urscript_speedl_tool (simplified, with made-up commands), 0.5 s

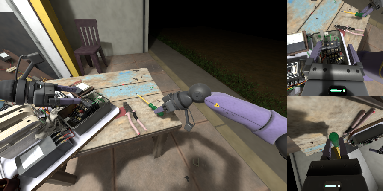R 67 335 271, -62 75 23, -63 -30 -71, 21. L -245 228 250, 67 55 50, 61 -2 -79, 68. Camera 935, 0 68 74, 100 0 0

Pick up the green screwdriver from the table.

right: speedl(in_tool([-0.006, 0.017, 0.003, -0.41, -0.35, 0.49]), a=5)
right: rq_move(254)
left: speedl(in_tool([-0.005, -0.008, -0.019, -0.21, 0.43, 0.07]), a=5)
left: rq_move(63)
